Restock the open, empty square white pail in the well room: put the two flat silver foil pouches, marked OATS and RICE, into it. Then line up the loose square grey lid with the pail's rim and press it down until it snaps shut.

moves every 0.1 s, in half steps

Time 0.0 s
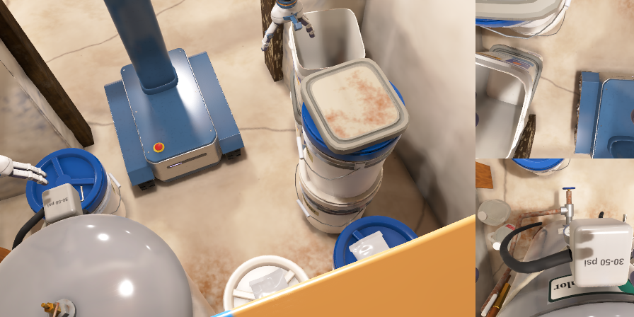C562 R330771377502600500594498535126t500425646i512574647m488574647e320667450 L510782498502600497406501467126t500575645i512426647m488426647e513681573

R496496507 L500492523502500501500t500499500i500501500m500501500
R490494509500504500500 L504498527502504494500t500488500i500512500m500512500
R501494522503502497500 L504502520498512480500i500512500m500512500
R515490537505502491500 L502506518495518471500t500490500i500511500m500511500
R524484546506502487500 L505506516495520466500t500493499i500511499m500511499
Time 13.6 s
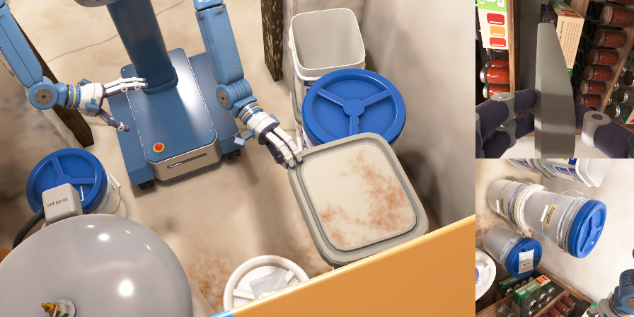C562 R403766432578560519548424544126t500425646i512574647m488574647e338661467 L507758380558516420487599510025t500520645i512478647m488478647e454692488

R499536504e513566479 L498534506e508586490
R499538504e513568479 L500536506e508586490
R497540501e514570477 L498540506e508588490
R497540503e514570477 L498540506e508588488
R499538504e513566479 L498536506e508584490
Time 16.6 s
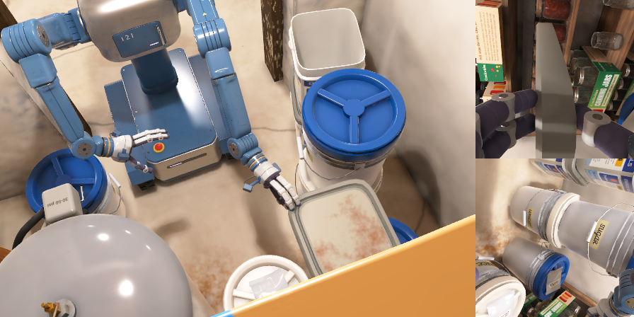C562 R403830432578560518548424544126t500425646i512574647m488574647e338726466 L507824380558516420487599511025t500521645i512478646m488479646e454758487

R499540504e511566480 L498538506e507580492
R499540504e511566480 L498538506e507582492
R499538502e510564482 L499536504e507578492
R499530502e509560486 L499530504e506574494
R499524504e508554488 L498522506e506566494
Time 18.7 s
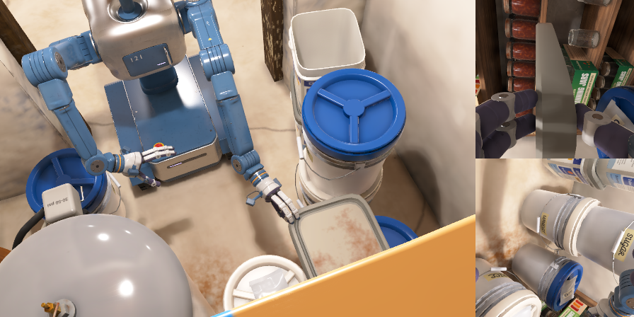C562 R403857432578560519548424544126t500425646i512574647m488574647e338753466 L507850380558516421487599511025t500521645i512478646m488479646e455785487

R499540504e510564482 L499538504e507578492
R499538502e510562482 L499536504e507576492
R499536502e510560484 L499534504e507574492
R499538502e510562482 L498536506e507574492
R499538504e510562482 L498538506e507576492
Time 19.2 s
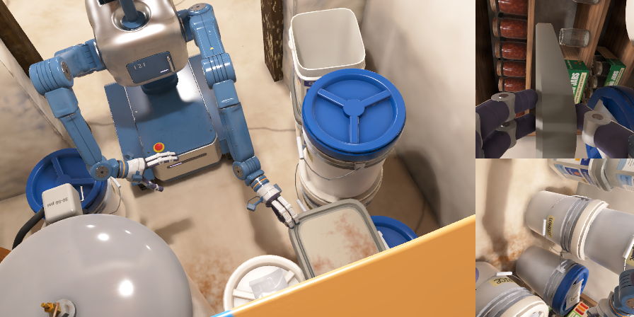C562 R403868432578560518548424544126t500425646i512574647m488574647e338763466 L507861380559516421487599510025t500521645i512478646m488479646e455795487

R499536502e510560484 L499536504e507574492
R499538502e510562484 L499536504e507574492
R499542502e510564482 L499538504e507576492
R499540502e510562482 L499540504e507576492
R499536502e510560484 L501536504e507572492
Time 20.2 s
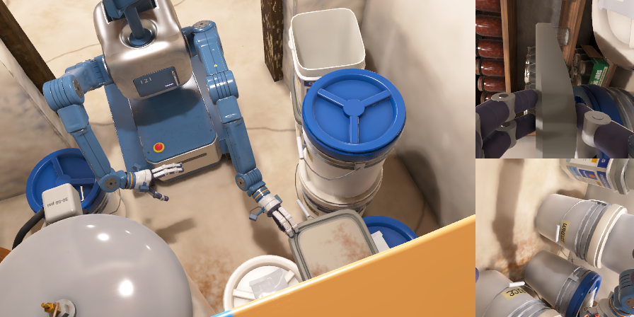C562 R403889432578560518548424544126t500425646i512574647m488574647e339785466 L507882380559516421487599511025t500521645i512478646m488479646e455817487

R499518502e508544490 L499516504e504554495
hold
hold
L501496504
L513500506500500500500
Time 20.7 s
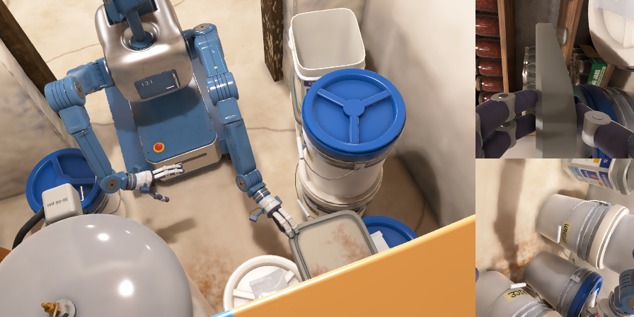C562 R403890432578560518548424544126t500425646i512574647m488574647e338788467 L508883380559516421487599511025t500521645i512478646m488479646e455820488

L526500509502498501500
L544500515504496501500
L554502516504494501500
L561504519505494504500
L561504519505494504500
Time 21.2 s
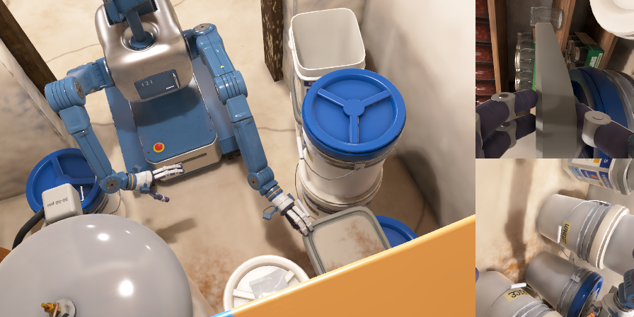C562 R403890432578560518548424544126t500425646i512574647m488574647e338788467 L519884382561521423484598514025t500521645i512479646m488479646e461821489

L559502518505494504500
L553504518505494504500
L539510515503494503500
L523516512502496501500
L510520508502498501500
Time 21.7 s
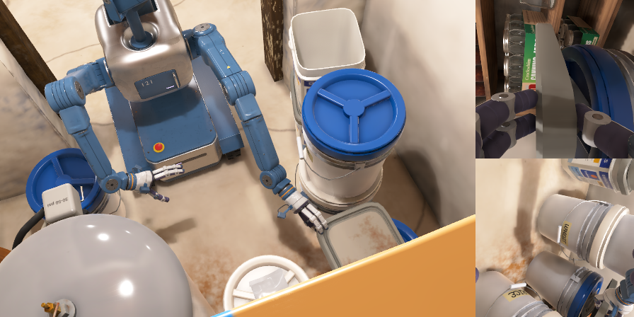C562 R403890432578560518548424544126t500425646i512574647m488574647e338788467 L531888385563527427479596517025t500521645i512479646m488479646e467824491

L504522506501500503500
L501518504503500503500
L500514506505500504500
L498504506505500504500
L499500508506500506500
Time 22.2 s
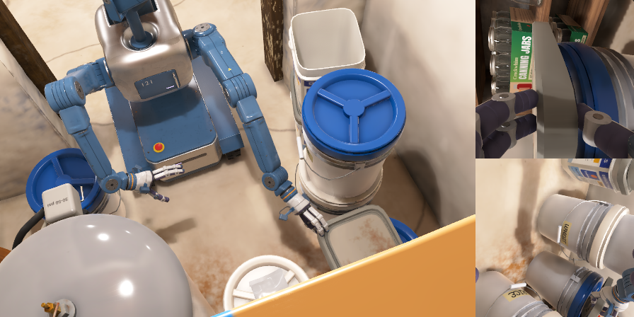C562 R403890432578560518548424544126t500425646i512574647m488574647e338788467 L532893385562533429474594521025t500522646i512479646m488480646e468827490

L499500510508500507500
L499498510508500507500t500469486i500527487m500526488
L497498509505500504500
L497498509503500503500
L497500509t500468485i500525488
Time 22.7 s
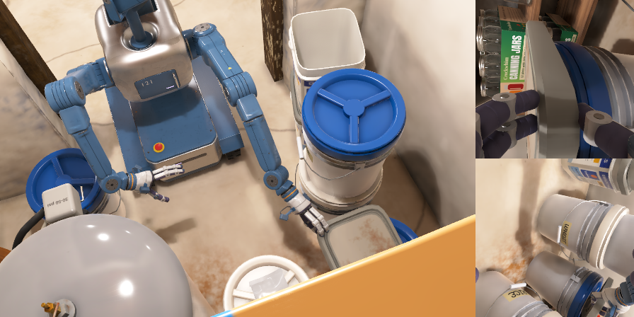C562 R403890432578560518548424544126t500425646i512574647m488574647e338788467 L532893385560540430470592527025t500523646i512480645m488480645e468826491

hold
hold
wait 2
L496500511
L492500512
L488498511
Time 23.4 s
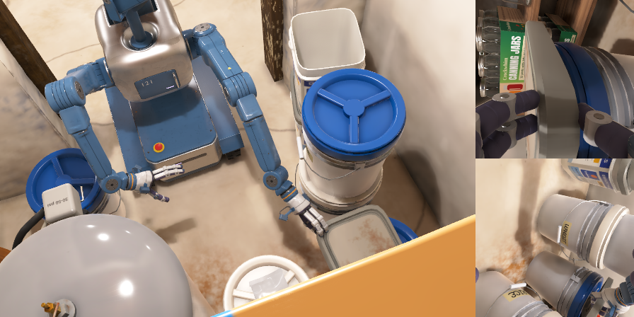C562 R403890432578560518548424544126t500425646i512574647m488574647e338788467 L531893385560540430470592527025t500523646i512480645m488480645e468826491

L486498510499498502500
L486498510
L486498510
L488498511499498502500
L486498510
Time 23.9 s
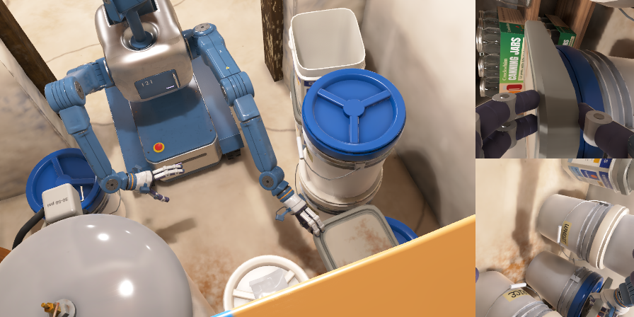C562 R403890432578560518548424544126t500425646i512574647m488574647e338788467 L528893385561540431470592526026t500523646i512480645m488480645e466824490

L486498510499498502500
L486498510
L488498511500498500500
L488498511i500524490m500525489
L486498510499498502500
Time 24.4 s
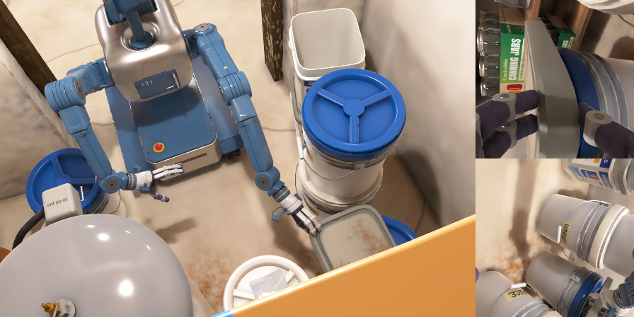C562 R403890432578560518548424544126t500425646i512574647m488574647e338788467 L525893385561539432470592525025t500523646i512480645m488480645e464823490

L487498508
L487498508499498502500
L487498508
L486498510499496502500
L488498511
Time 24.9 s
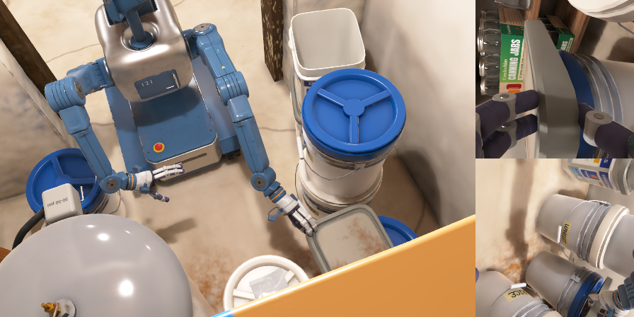C562 R403890432578560518548424544126t500425646i512574647m488574647e338788467 L522893385562539432469592524026t500523646i512480645m488480645e462822489

L487498508
L487498508
L487498508502498501500
L487496508
L487496508499498502500t500467484m500524489
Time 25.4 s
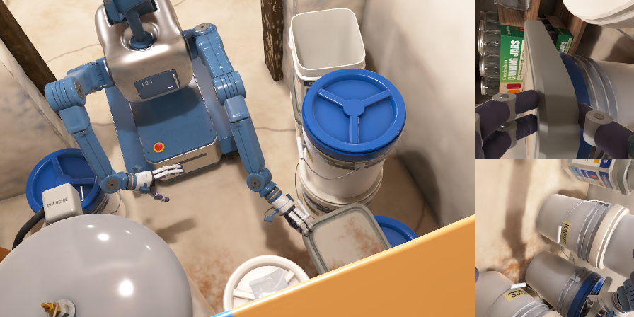C562 R403890432578560518548424544126t500425646i512574647m488574647e338788467 L519893385563539433469592525026t500523646i512480645m488480645e460821489

L489498509499498502500
L489498509
L487498508
L487498508500498500500
L487498506499496502500
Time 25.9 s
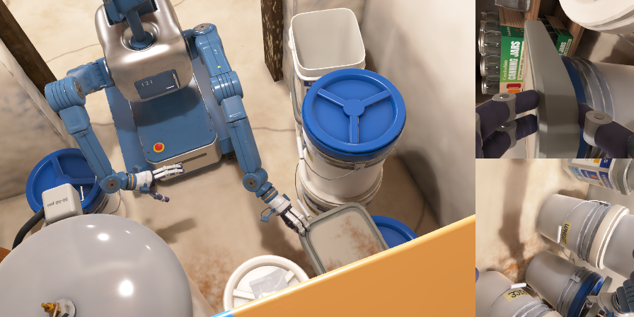C562 R403890432578560518548424544126t500425646i512574647m488574647e338788467 L516892386564539434468592524026t500522646i512480645m488480645e458820488

L487498506
L487496508
L487496508502498501500
L487498506
L489498507
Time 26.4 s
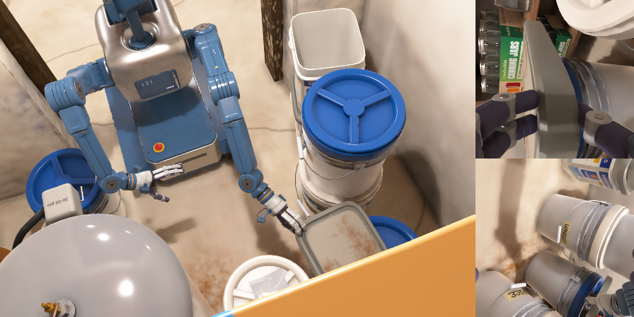C562 R403890432578560518548424544126t500425646i512574647m488574647e338788467 L513892385565539435468592524026t500523646i512480645m488480645e455820488

hold
hold
hold
hold
hold
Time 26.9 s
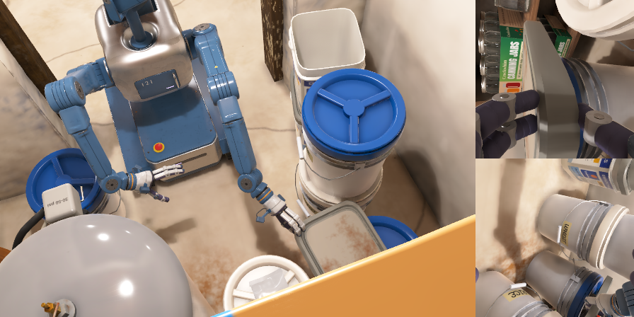C562 R403890432578560518548424544126t500425646i512574647m488574647e338788467 L513892386565539435468592524026t500523646i512480645m488480645e455819488

L497496508499498502500
L492494506
L487492506501498503500
L487492506501498503500t500466483i500523491m500524491
L489492507501498503500
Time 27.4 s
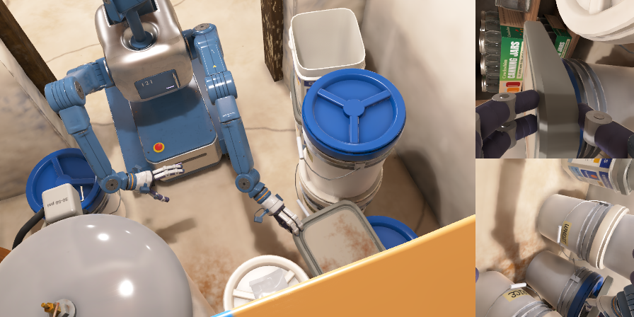C562 R403890432578560518548424544126t500425646i512574647m488574647e338788467 L511891385565540436467591523026t500522646i512480645m488480645e454818488

L489494507501498503500
L487492506501498503500
L487492506501498503500
L487492506501496504500
L489492507
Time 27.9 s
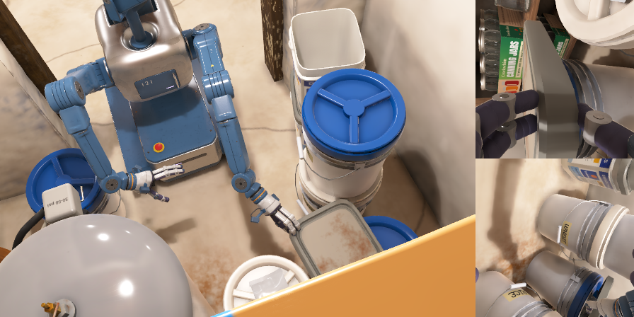C562 R403890432578560518548424544126t500425646i512574647m488574647e338788467 L508890385566541437465591523026t500522646i512480645m488480645e451817488

L487492506
L487494506501498503500
L487496506
L487494506501498503500
L487494508
